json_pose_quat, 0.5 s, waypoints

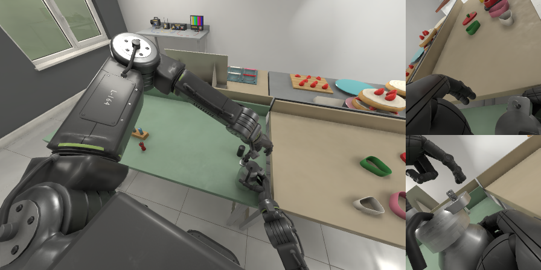R 421 -16 882, 34 92 -20, 94 -34 1, 66, tips 14 0 104, 18 78 105, 4 79 105, -10 80 102, -22 77 91. L 462 -20 972, -1 0 -100, -68 73 0, 78, tips 16 8 104, 19 -82 106, 5 -82 105, -8 -33 55, -18 -33 50. Base. Head 27 48. Camera 122 35 1399, 59 30 -75, 45 -89 0
{"right": {"position": [0.421, -0.016, 0.882], "rotation": [0.360, -0.633, -0.446, -0.519], "gripper": 0.066, "thumb": [0.014, 0.000, 0.104], "index": [0.018, 0.078, 0.105], "middle": [0.004, 0.079, 0.105], "ring": [-0.010, 0.080, 0.102], "little": [-0.022, 0.077, 0.091]}, "left": {"position": [0.462, -0.020, 0.972], "rotation": [0.003, 0.365, -0.931, -0.001], "gripper": 0.078, "thumb": [0.016, 0.008, 0.104], "index": [0.019, -0.082, 0.106], "middle": [0.005, -0.082, 0.105], "ring": [-0.008, -0.033, 0.055], "little": [-0.018, -0.033, 0.050]}, "base": [0.000, 0.000, 0.000], "head": [0.464, 0.842]}

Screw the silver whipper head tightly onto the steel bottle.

{"right": {"position": [0.421, -0.017, 0.878], "rotation": [0.358, -0.636, -0.446, -0.517], "gripper": 0.051, "thumb": [0.012, 0.052, 0.091], "index": [0.017, 0.051, 0.103], "middle": [0.003, 0.065, 0.104], "ring": [-0.010, 0.072, 0.103], "little": [-0.023, 0.075, 0.092]}, "left": {"position": [0.427, -0.017, 0.990], "rotation": [0.002, 0.371, -0.928, 0.002], "gripper": 0.074, "thumb": [0.012, 0.004, 0.105], "index": [0.019, -0.081, 0.106], "middle": [0.005, -0.083, 0.105], "little": [-0.018, -0.034, 0.049]}}
